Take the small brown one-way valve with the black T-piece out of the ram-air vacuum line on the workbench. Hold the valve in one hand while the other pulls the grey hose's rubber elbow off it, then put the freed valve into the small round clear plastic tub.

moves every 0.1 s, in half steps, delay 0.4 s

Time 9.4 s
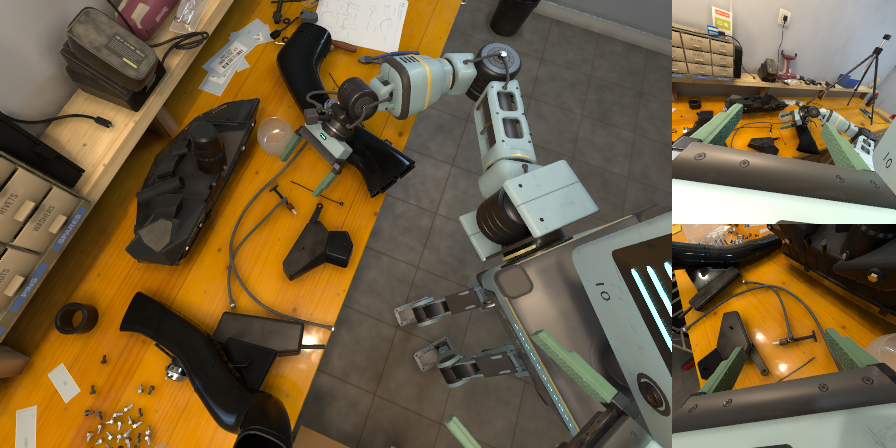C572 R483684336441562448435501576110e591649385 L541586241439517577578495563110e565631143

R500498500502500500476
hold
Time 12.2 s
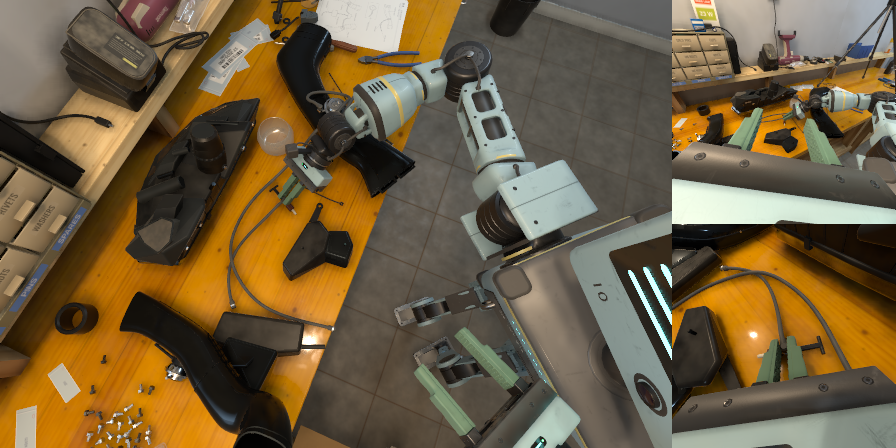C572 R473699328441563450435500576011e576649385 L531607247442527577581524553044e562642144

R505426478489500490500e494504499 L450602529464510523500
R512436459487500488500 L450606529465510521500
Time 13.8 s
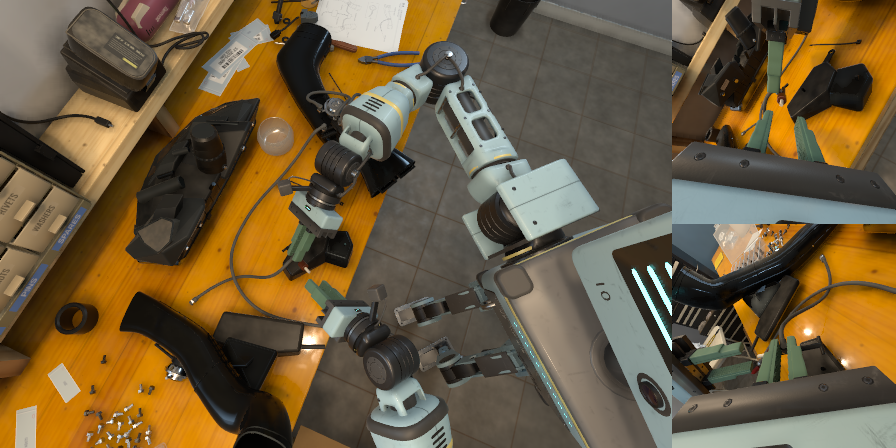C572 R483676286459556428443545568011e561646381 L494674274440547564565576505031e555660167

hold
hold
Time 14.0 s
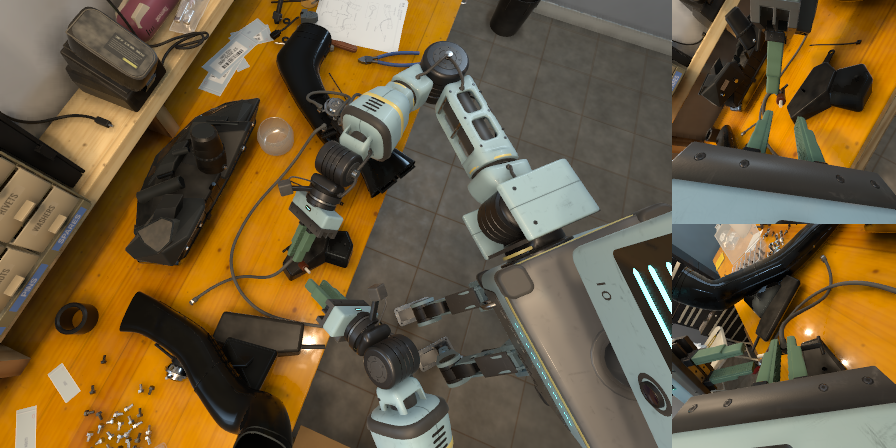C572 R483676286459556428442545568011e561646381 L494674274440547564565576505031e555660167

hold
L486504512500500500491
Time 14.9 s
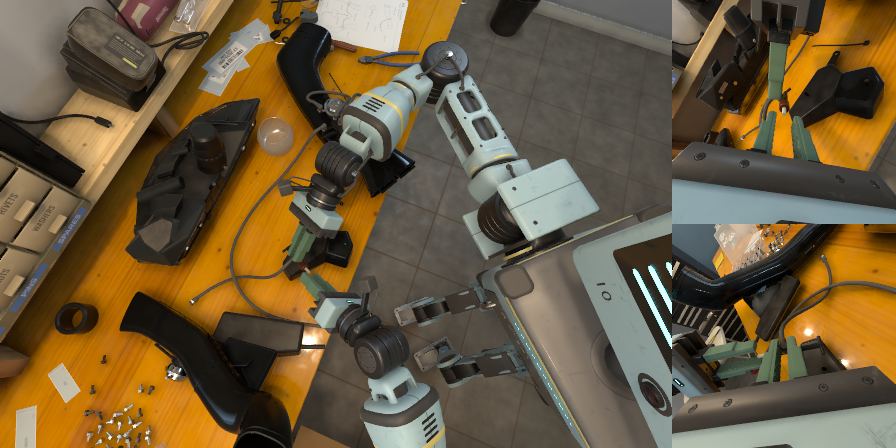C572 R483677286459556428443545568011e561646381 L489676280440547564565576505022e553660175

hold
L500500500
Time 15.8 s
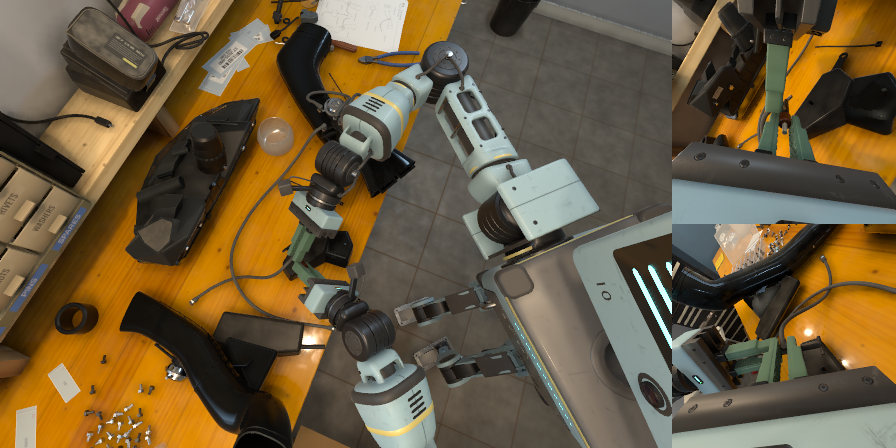C572 R483676286459556428443545568011e561646381 L486678284440547564565576505014e553660180

R495490507
R490486511
R488486513500500500500e498508502
R488484514
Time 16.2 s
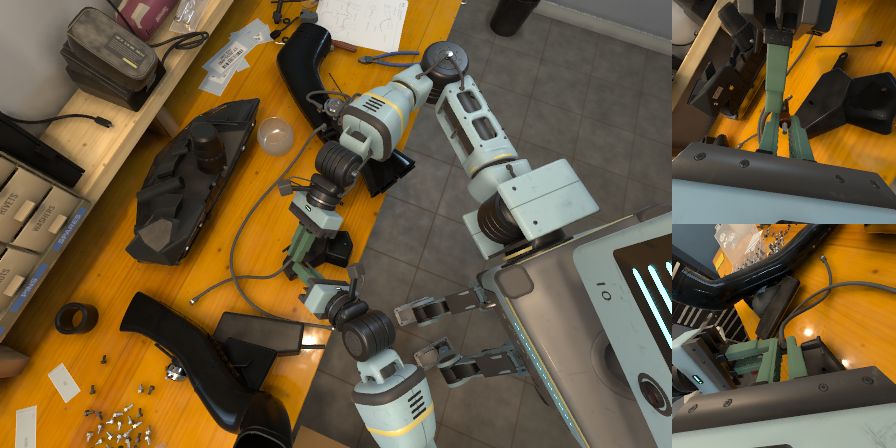C572 R483676286459556428443545568011e561646381 L486678284440548564565576505014e553660180

R486482514
R486482516
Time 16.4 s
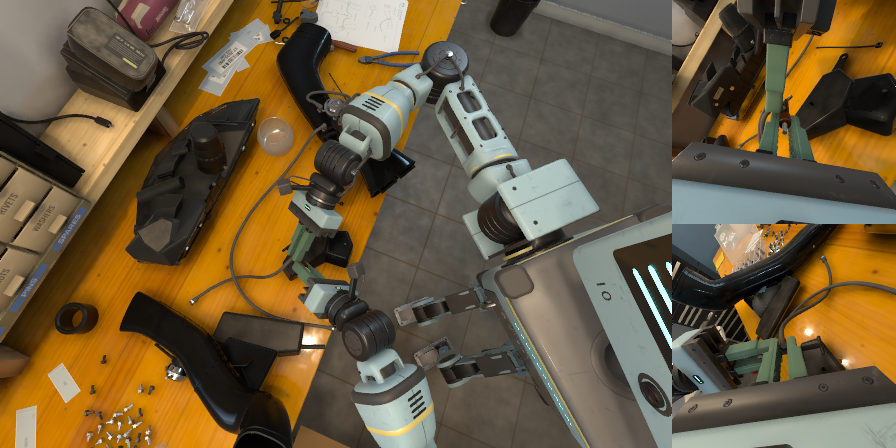C572 R483676287460556428442545568011e561646381 L486677285440547565565576505014e553660180

R486482516
R485482518
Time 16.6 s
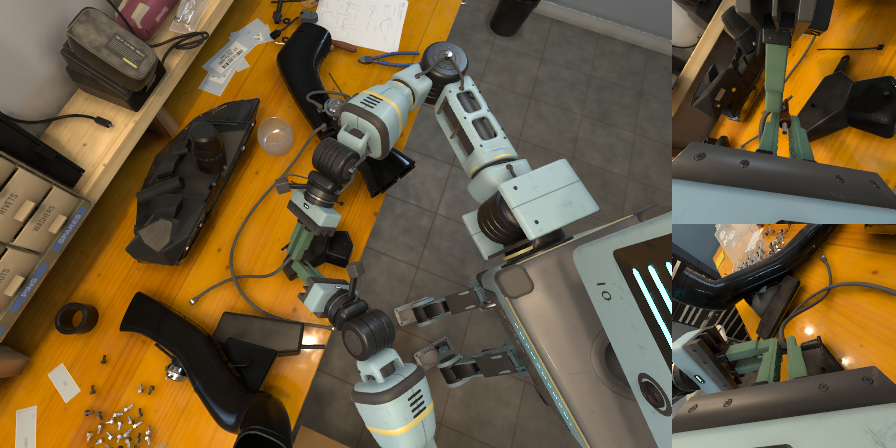C572 R483675287461557428442546567011e560647381 L485677285440546565564576506014e553661180

R483480518
R483480518
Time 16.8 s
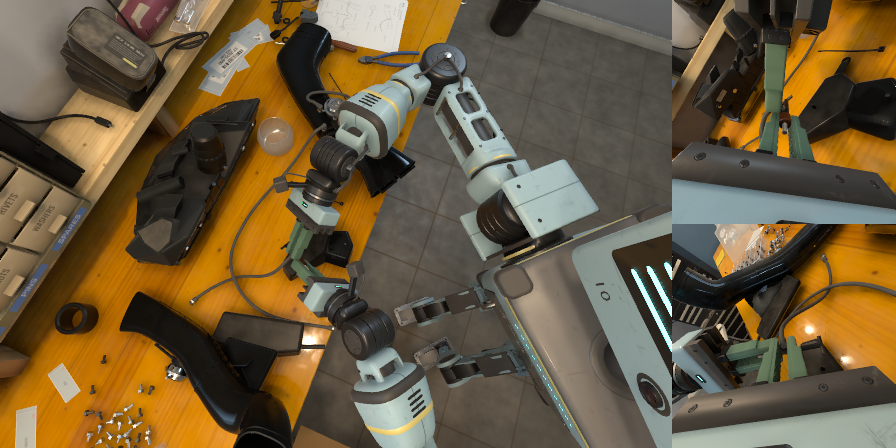C572 R482675287462557427442546567011e560647381 L485676285439545565564577507014e553661181

R483480518
R483480520
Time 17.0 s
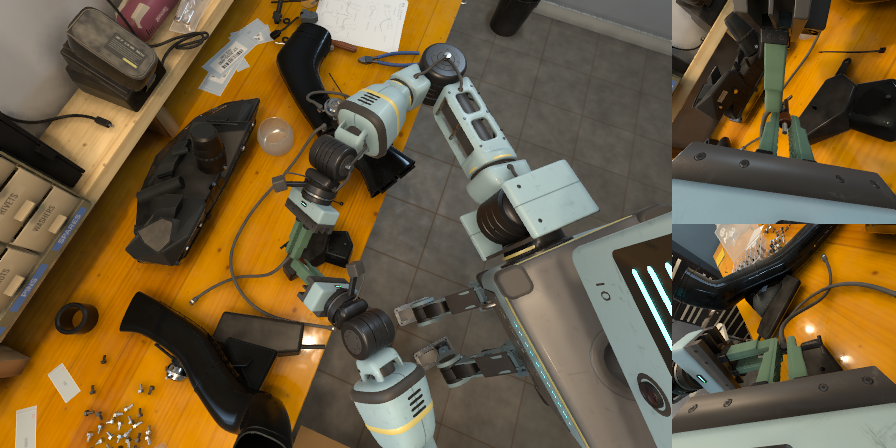C572 R482674288462558427442547567011e560647381 L485676286439545566564577507014e553661181

R481480520
R481478520
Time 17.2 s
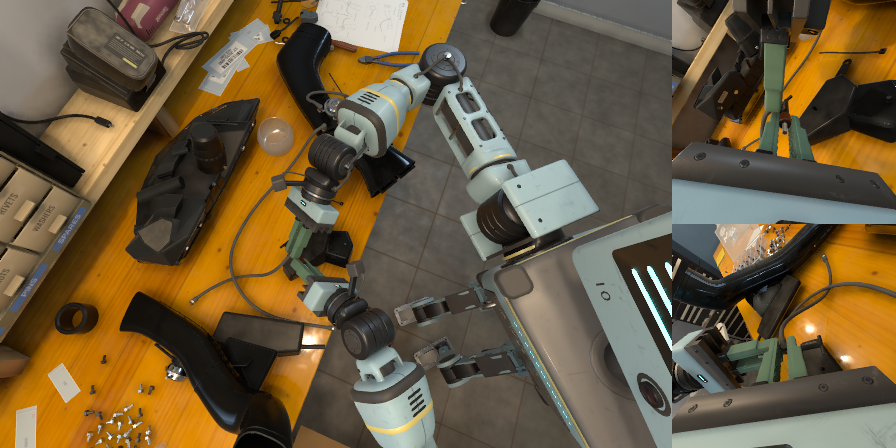C572 R482674288463558427442547567011e560647381 L485676286439544566564577507014e553661181

R481478522
R481478522
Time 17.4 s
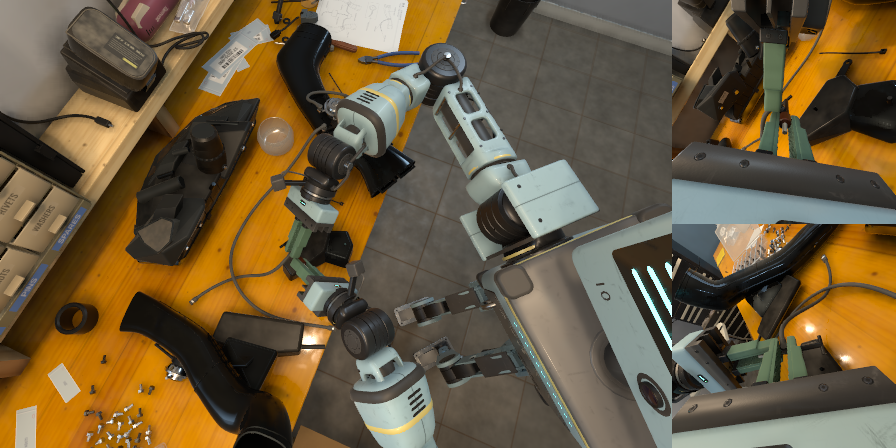C572 R482674288463558427442547567011e560647381 L485676286439544566564577507014e553661181

R481478522
R481476522
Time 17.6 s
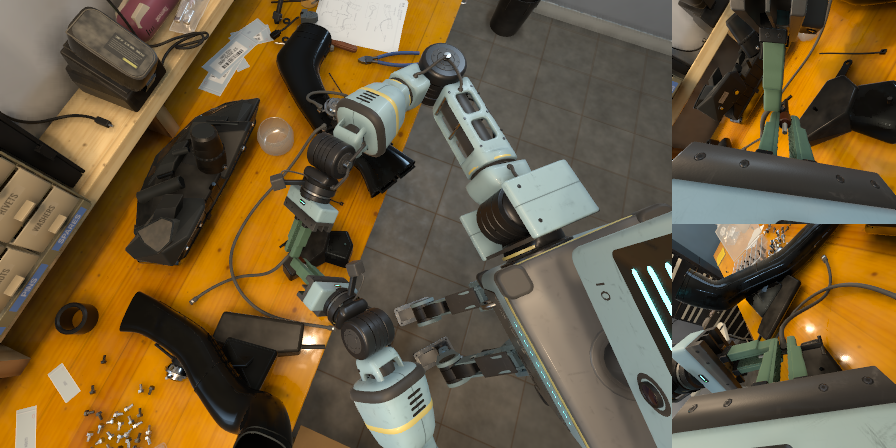C572 R482674288463558427442547567011e560647381 L485676286439544566563577507014e553661181

R479476523
R481478522
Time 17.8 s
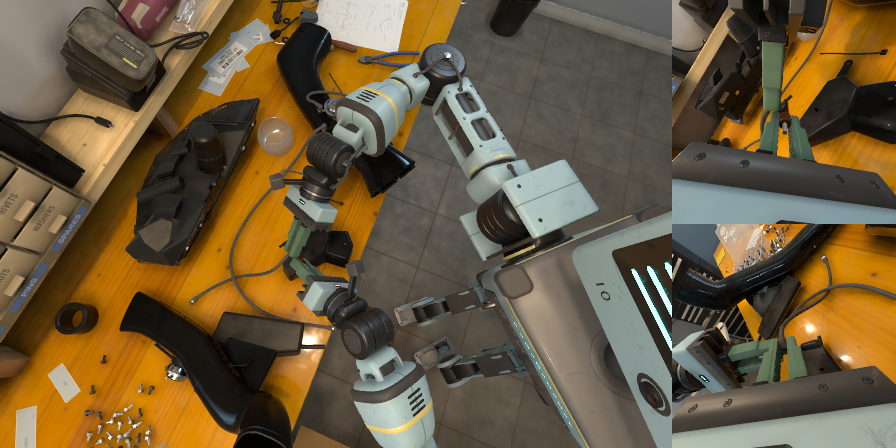C572 R482673288463558427442547566011e560647381 L485676286439544566563577507014e553661181

R497494506
R498496502
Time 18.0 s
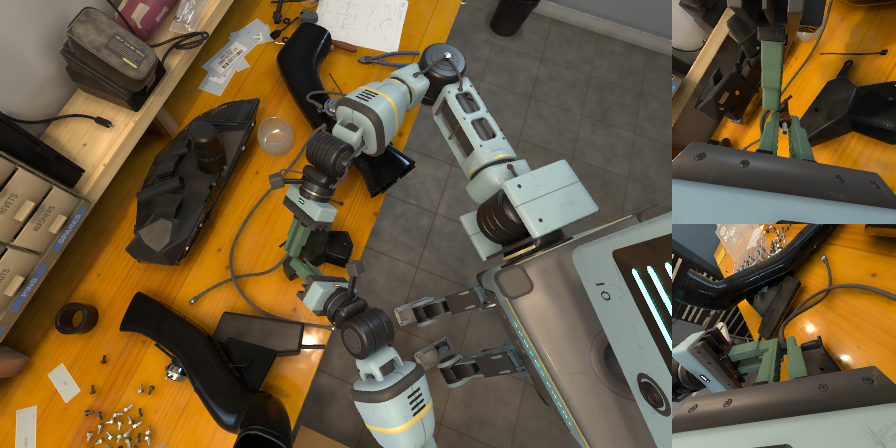C572 R482673288463558427442547566011e560647381 L485676286439544566563577507014e553661181

R498496502
R498496502
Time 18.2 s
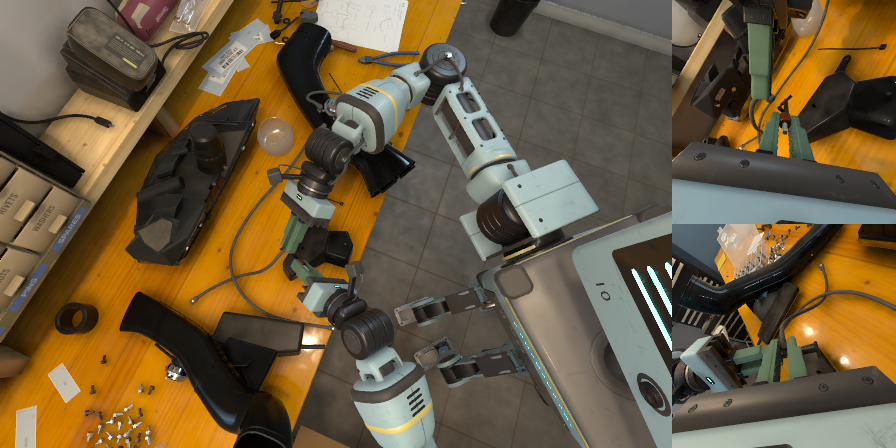C572 R479670291460557428443546568011e561647381 L486678284440547565565576505014e553660180

R498494502
hold
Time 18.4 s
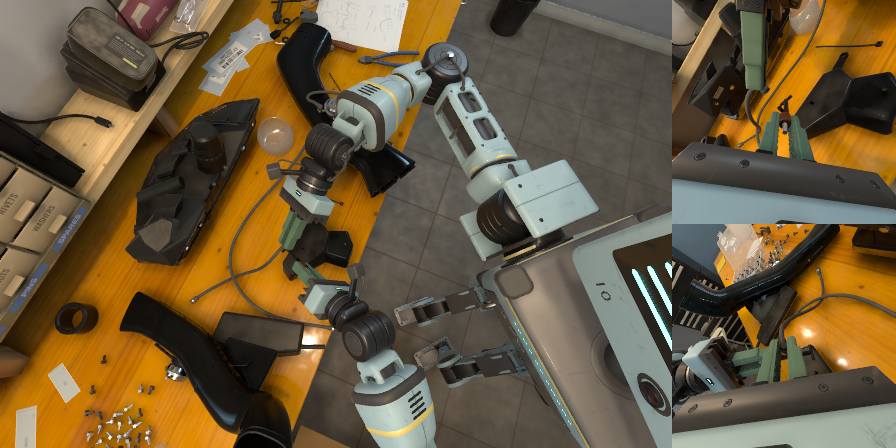C572 R479670292459556428443545568011e561646381 L486678284440547564565576505014e553660180

R500496500
hold
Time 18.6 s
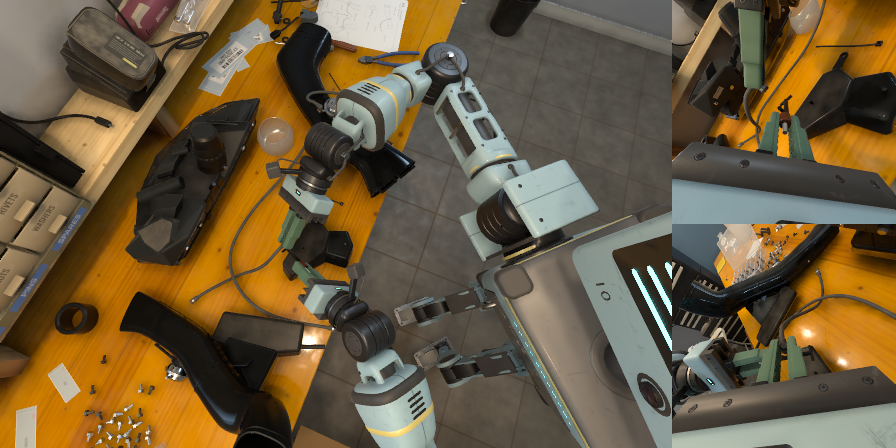C572 R479669292459556428443545568011e561646381 L486678284440547564565576505014e553660180

R500498502
hold
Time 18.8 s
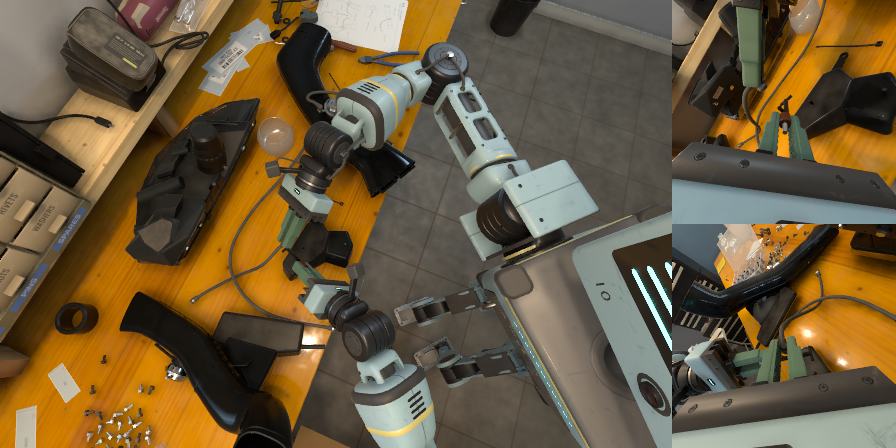C572 R478669292459556428442545568011e560646381 L486678284440547564565576505014e553660180

R500500500
hold
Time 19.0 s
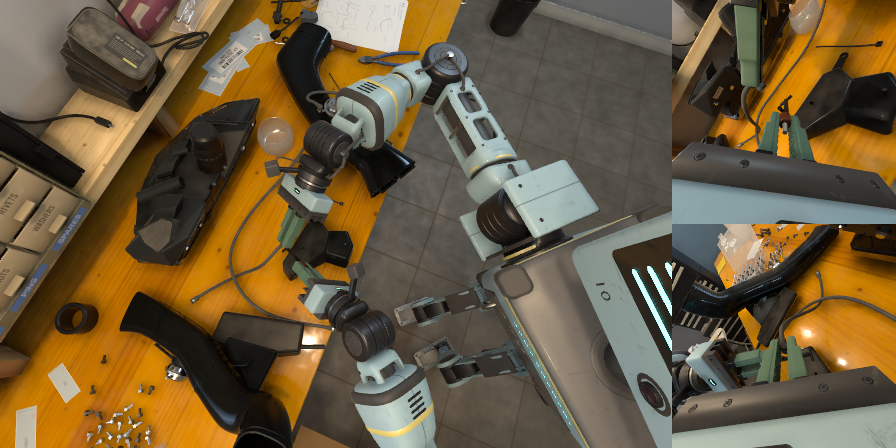C572 R478668292459556428442545568011e560646381 L486678284440547564565576505014e553660180

hold
R498500518504500503500
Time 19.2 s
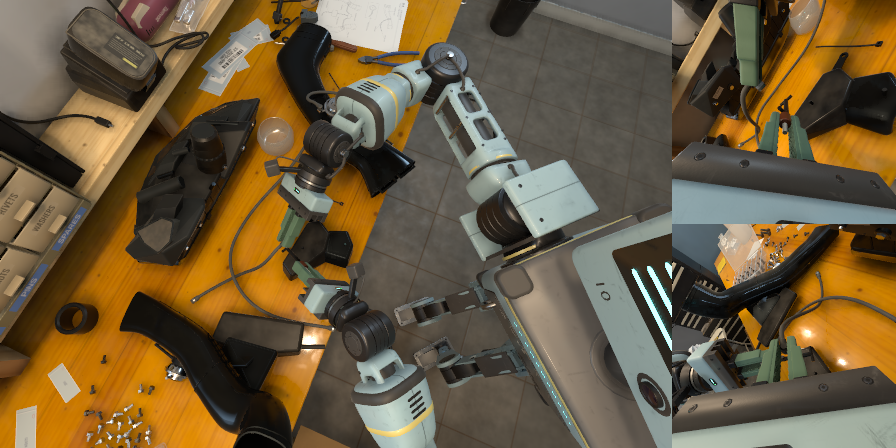C572 R478668292459556428442545568011e561646381 L486678284440547564565576505014e553660180

R495500540507500507500
R491504567511500512500
R488512587516500514500
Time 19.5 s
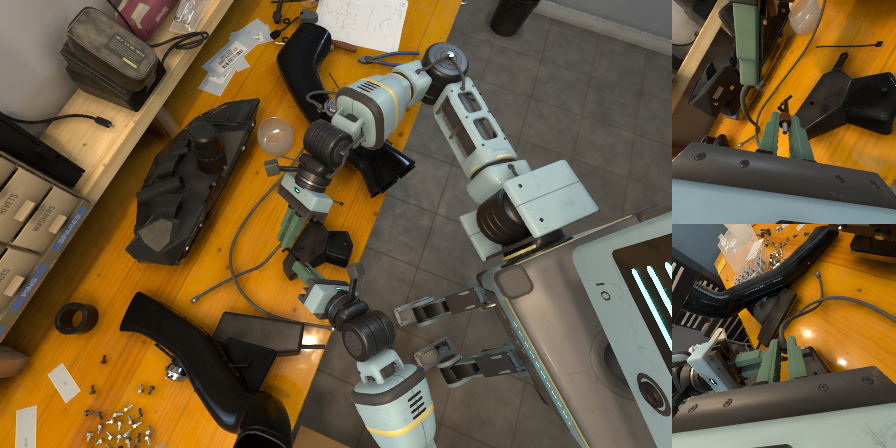C572 R478668292459556428443545568011e561646381 L486678284440547564565576505014e553660180

R487526593524500519500e545510512
R487544593529500522500e545510510
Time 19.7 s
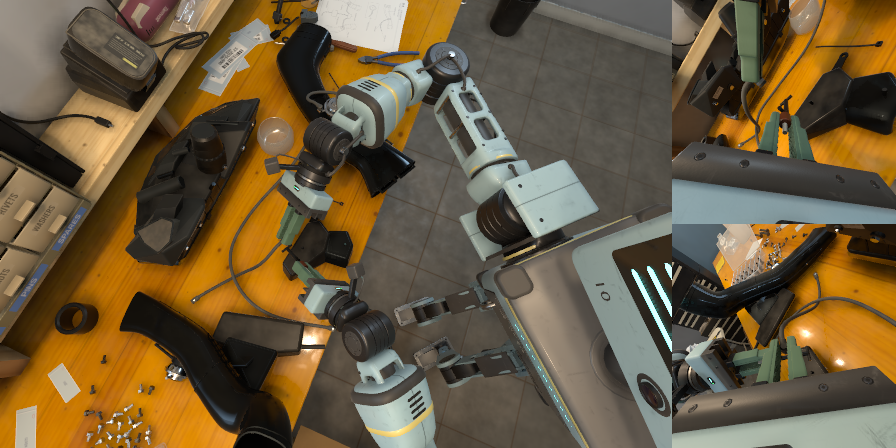C572 R478668296458557430441542569011e563647382 L486678284440547564565576505014e553660180

R487560583529502524500e541506508
R488572573529502524500e534504505
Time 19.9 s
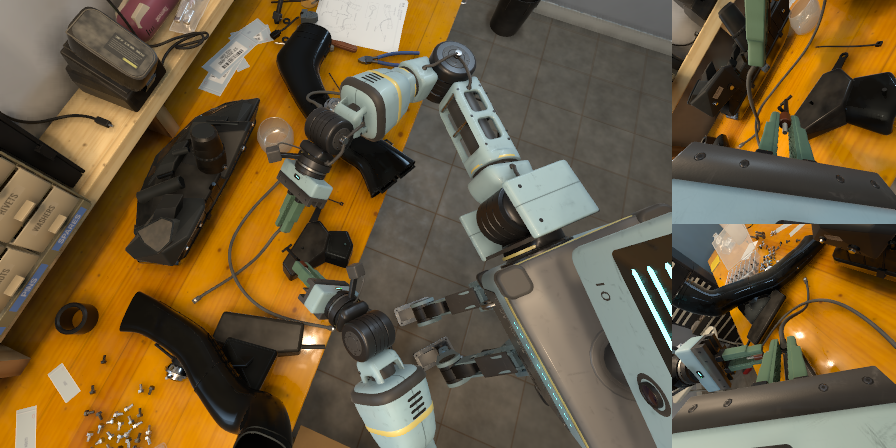C572 R476669305455559433439535571011e567647383 L486678284440547564565576505014e553660180

R491574553522502519500e526504504
R493574533514500512500
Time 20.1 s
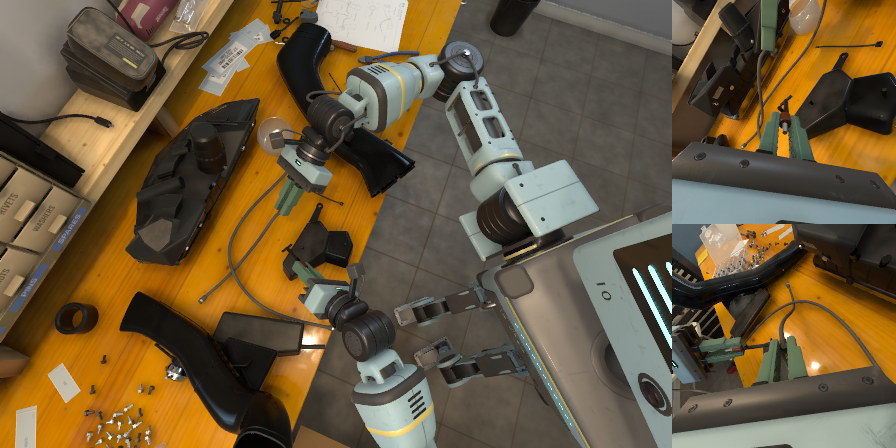C572 R475674315450561439437522574011e572648384 L486678284440547564565576505014e553660180

R496570516507500505500
R499562506
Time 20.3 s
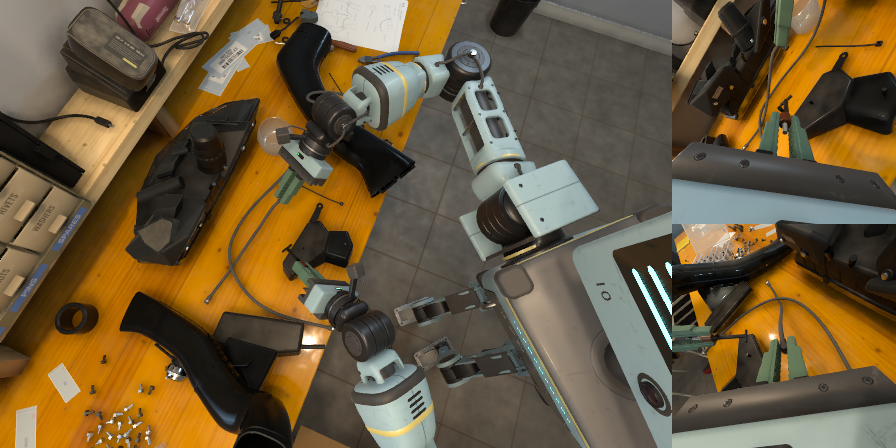C572 R474681323444563446436508576011e576648385 L486678284440547564565576505014e553660180

R500546500
R502530500
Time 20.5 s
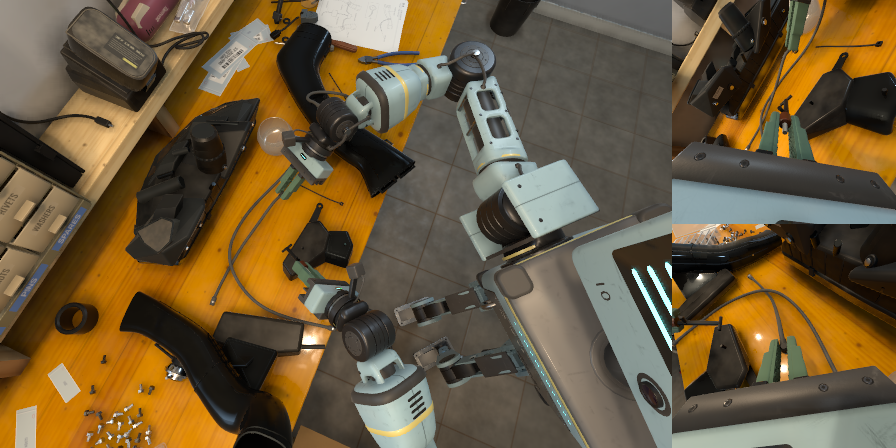C572 R473689327441563449435501576011e577649385 L486678284440547564565576505014e553660180

R500514500
hold
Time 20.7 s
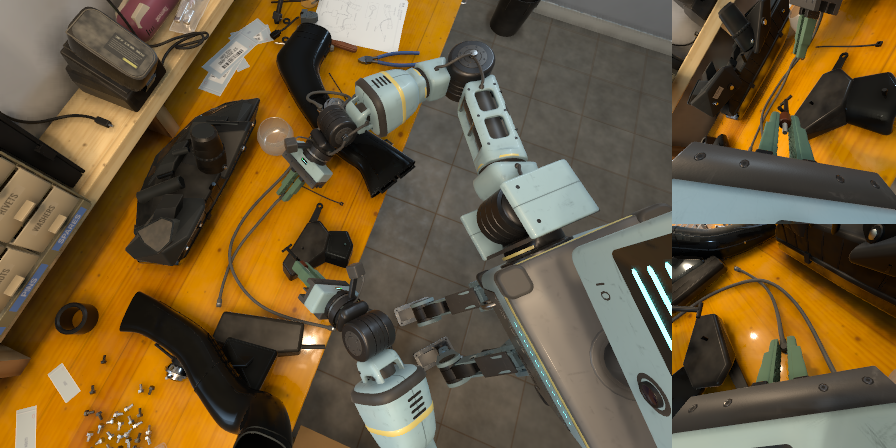C572 R473696328441563450436500576011e577648385 L486678284440547564565576505014e553660180

hold
hold
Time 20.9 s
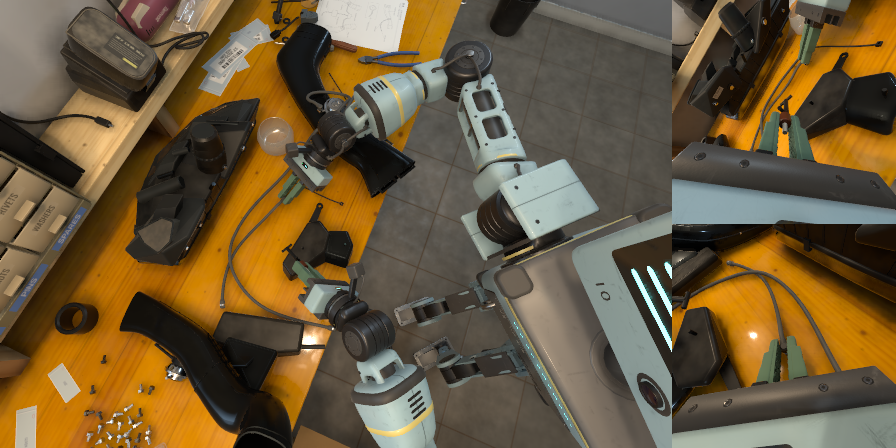C572 R473700328441563450436500576011e576648385 L486678284440547564565576505014e553660180

hold
hold
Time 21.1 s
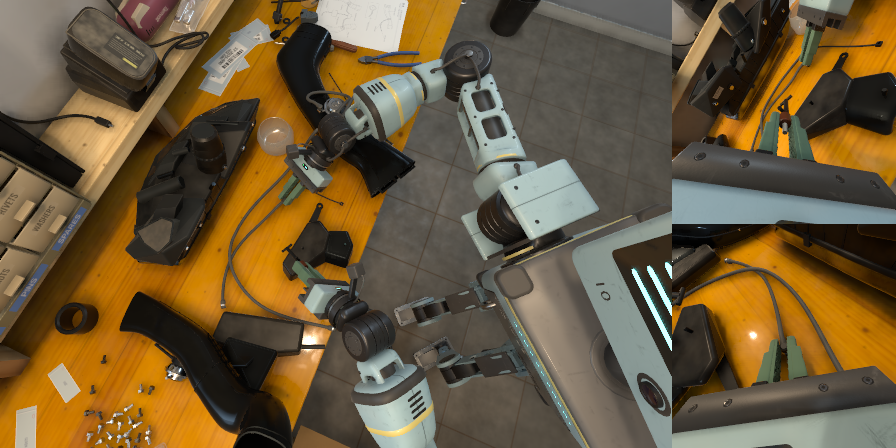C572 R473700328441563450436500576011e576648385 L486678284440547564565576505014e553660180

hold
R500500500500500500515
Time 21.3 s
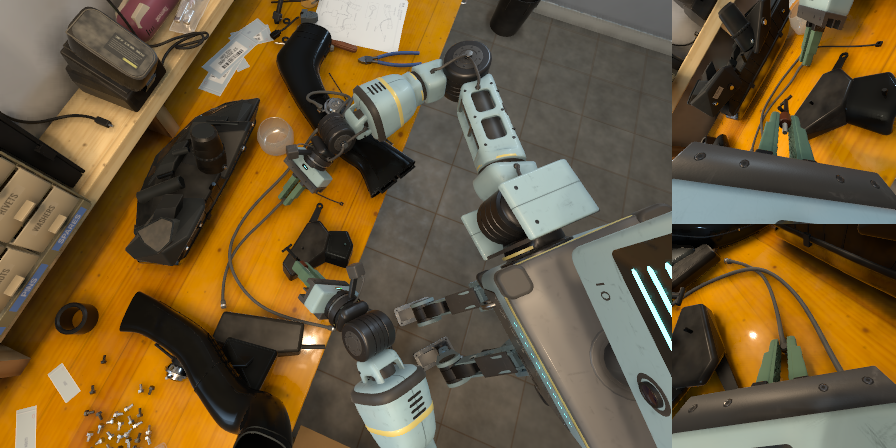C572 R473700328441563450436500577011e576648385 L486678284440547564565576505014e553660180

hold
hold
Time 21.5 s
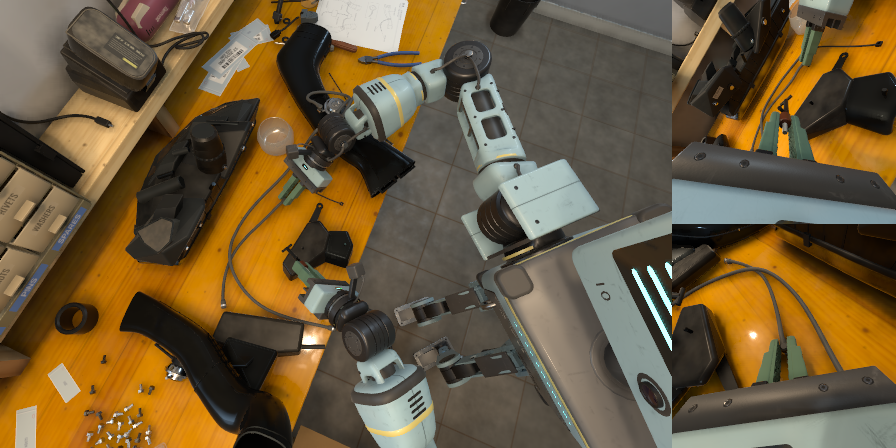C572 R473700328441563450436500576011e576648385 L486678284440547564565576505014e553660180

hold
R504496503
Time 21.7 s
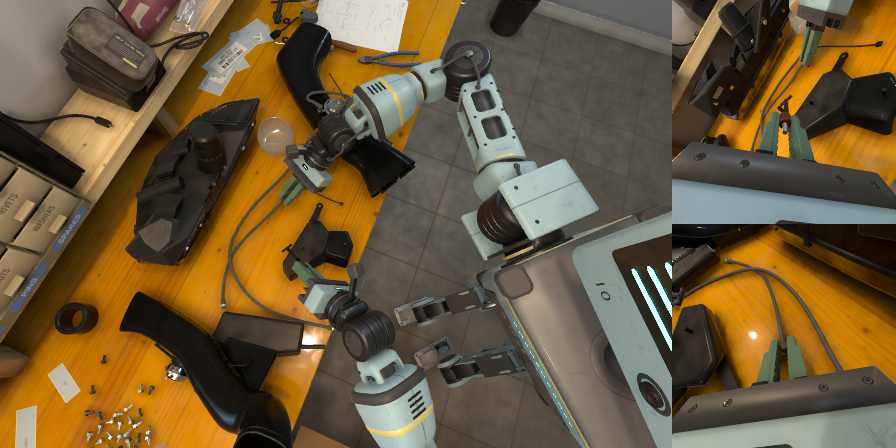C572 R473700328441563450436500576011e576648385 L486678284440547564565576505014e553660180

R513480510
R522462517498502498500
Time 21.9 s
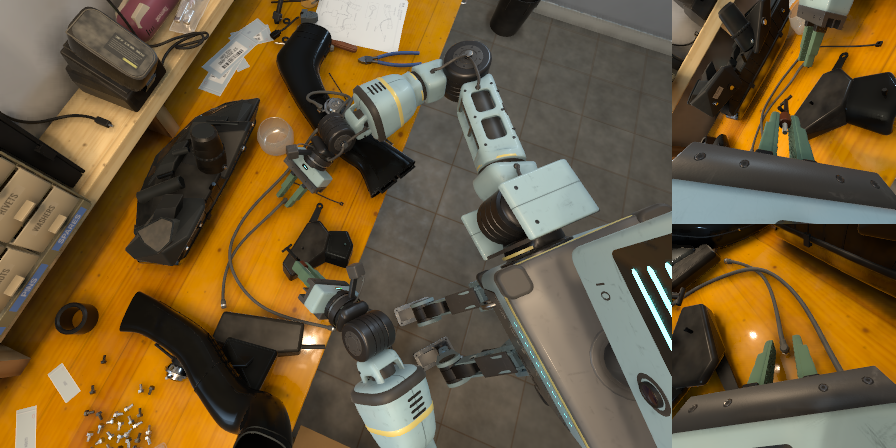C572 R473700328441563450436500576026e576648385 L486678284440547564565576505014e553660180

R533444523495504493500e546504504
R536438517490506484500e542506504
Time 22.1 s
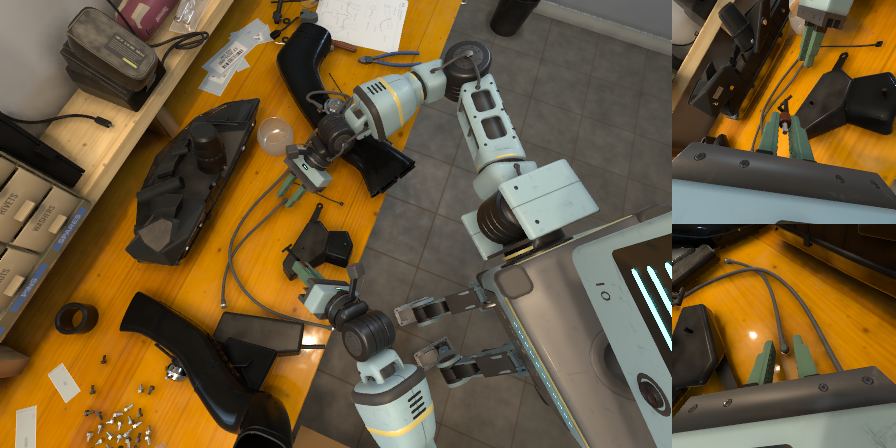C572 R473700328441563450436500577026e576648385 L486678284440547564565576505014e553660180

R526454502482512471500e512496502
R514474486475518458500e482492500
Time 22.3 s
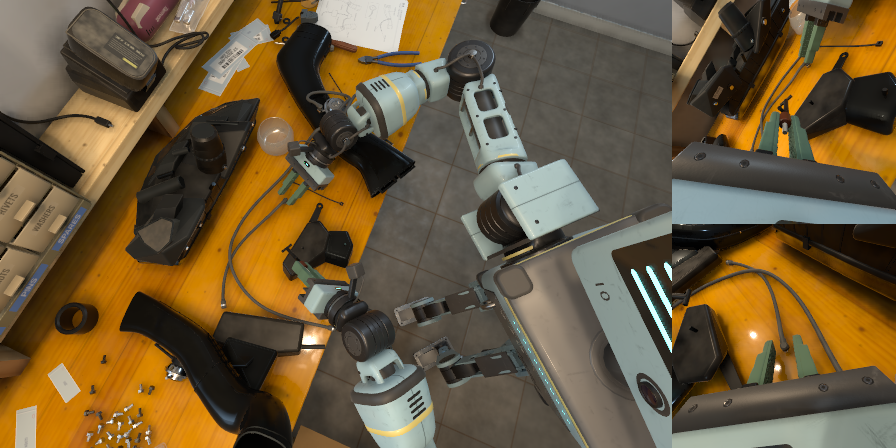C572 R475696330441563450436500577026e580648385 L486678284440547564565576505014e553660180

R505484476472522454500e466492497
R504486474472522452500
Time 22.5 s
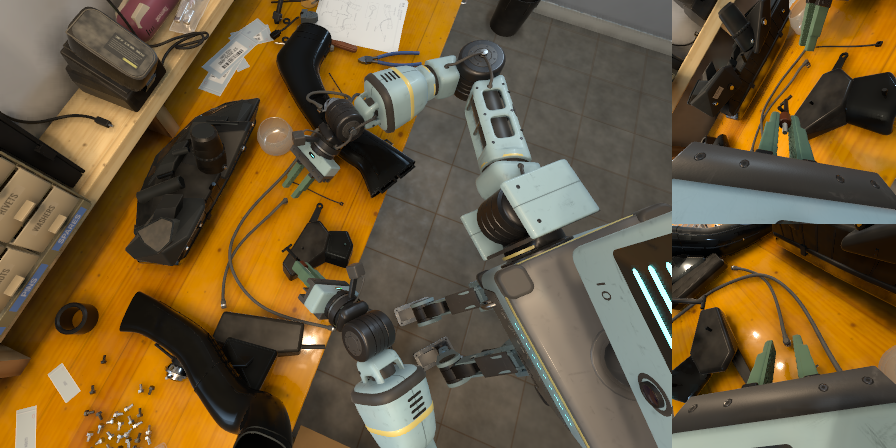C572 R479689332442564450438506578026e584649385 L486678284440547564565576505014e553660180

R506486475472520454500
R506486475472522454500
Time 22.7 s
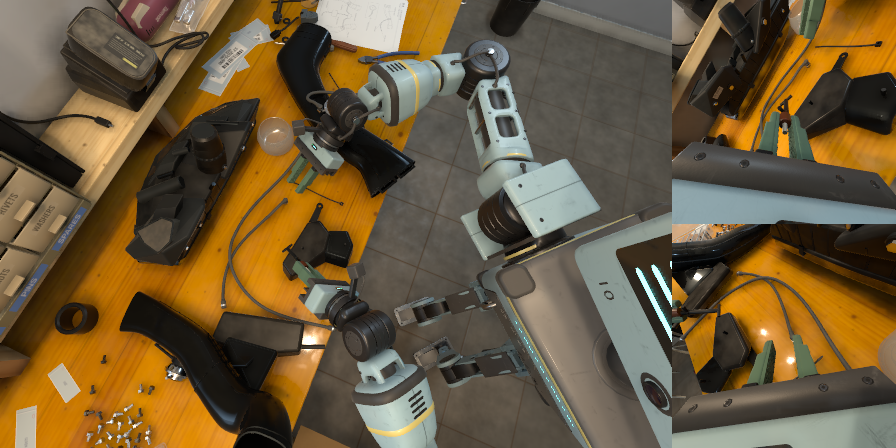C572 R481686331449568447445522581026e583648385 L486678284440547564565576505014e553660180

R506486475472522454500
R504486472470522453500
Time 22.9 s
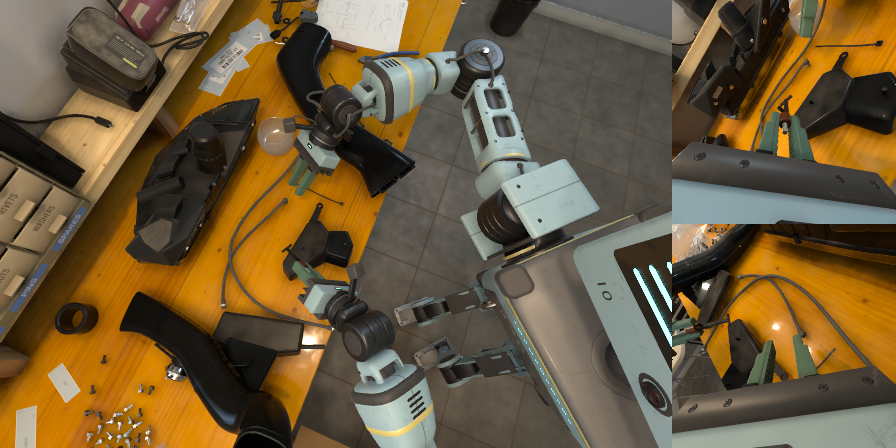C572 R481685328457571444458539582026e579647385 L486678284440547564565576505014e553660180

R504484474470522453500
R504484474472522454500
